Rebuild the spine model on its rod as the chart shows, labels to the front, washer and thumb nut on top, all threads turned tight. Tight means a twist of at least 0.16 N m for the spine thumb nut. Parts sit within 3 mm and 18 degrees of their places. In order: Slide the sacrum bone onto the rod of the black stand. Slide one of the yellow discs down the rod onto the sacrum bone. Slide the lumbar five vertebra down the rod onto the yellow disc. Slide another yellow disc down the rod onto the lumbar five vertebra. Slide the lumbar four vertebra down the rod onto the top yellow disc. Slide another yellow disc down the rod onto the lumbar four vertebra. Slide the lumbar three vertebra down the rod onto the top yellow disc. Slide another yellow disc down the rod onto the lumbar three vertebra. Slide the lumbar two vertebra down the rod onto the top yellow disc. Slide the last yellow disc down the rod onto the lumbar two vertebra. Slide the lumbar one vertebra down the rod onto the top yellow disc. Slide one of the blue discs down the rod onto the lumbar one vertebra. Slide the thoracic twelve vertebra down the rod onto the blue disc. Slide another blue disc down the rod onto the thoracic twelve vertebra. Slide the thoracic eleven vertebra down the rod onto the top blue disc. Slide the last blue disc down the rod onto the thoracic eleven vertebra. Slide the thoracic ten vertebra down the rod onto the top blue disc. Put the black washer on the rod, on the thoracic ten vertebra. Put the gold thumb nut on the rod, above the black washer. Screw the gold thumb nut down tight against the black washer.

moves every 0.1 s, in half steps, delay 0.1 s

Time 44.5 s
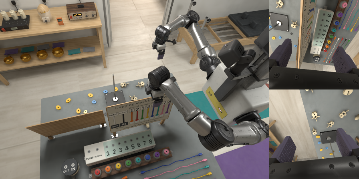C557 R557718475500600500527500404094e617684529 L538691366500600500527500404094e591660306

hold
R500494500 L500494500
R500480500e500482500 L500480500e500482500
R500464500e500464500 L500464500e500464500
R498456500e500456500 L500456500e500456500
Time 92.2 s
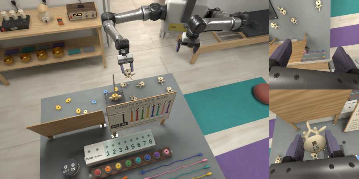C557 R502712426520552417403501477049e465700539 L592679444500600500600500494094e666649475

R410502506500528500500e492492529
R424506504500518502500
R444506504500510502500
R464506503500506500500
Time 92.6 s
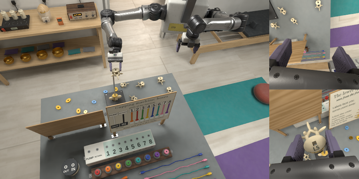C557 R483712427504552415400500495049e463698545 L592679444500600500600500494094e666649475

R482504502
hold
hold
hold
R502508500500502500500
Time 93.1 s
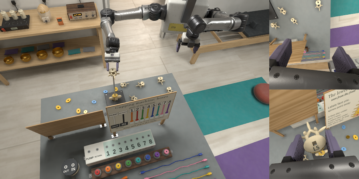C557 R480713428503552414400500497049e463698547 L592679444500600500600500494094e666649475

R502516500498504500500
R502520500
R500518500
R500514500
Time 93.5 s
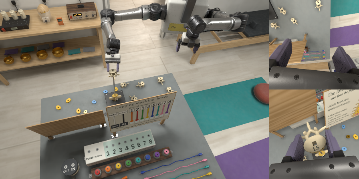C557 R480716427501551414400500499049e463698547 L592679444500600500600500494094e666649475

R500512500
hold
hold
hold
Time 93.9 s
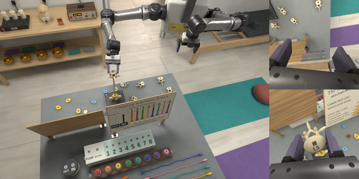C557 R480719427501551414400500499049e463699547 L592679444500600500600500494094e666649475

R500510500
R500524500
R500538500
R500546500
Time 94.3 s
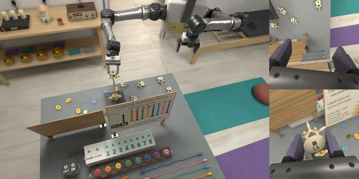C557 R480721427501551414400500499049e463699547 L592679444500600500600500494094e666649475

R500564500
R500582500
R502596500
R502602500
